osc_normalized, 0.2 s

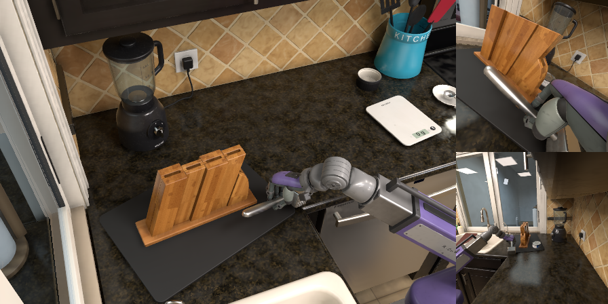R 398 547 66, -4 30 -95, 90 42 10, 4, tips 15 37 121, 18 58 122, 5 54 121, -12 55 119, -27 55 107. Camera -325 940 1116, 66 -23 -72, -34 -94 0

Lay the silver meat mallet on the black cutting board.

[-0.067, 0.292, 0.036, 0.011, -0.004, -0.044, 1.00, 0.000, 0.000, 0.000, 0.000, 0.000, 0.000, 0.000, 0.000, 0.000, 0.000, 0.000, 0.000, 0.000, 0.000, 0.000]
